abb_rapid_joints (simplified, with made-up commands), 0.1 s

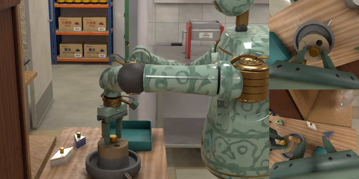R joints 38 48 -30 120 -152 87 -10, 515 -216 223, 59 35 -73, 52 -86 0, 55. L joints 95 3 -107 78 -111 88 -164, 463 -29 137, 0 1 -100, 54 84 1, 52. Torso joints 401. Base. Camera 233 1394 740, 10 -95 -28, -99 -11 0
T_ROB_R: MoveAbsJ [38.4,48.5,-30.3,119.8,-152.3,86.7,-10.4], v10, fine, tool0;
T_ROB_R: g_MoveTo 55.0;
T_ROB_L: MoveAbsJ [94.9,2.5,-107.3,77.7,-111.4,87.8,-163.7], v10, fine, tool0;
T_ROB_L: g_MoveTo 51.7;
Set_torso [401.3];
Set_base [0.0,0.0,0.0];

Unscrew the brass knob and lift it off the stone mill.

T_ROB_L: MoveAbsJ [94.7,2.3,-107.9,77.2,-111.2,87.0,-167.5], v40, fine, tool0;
Set_base [0.1,0.0,0.0];
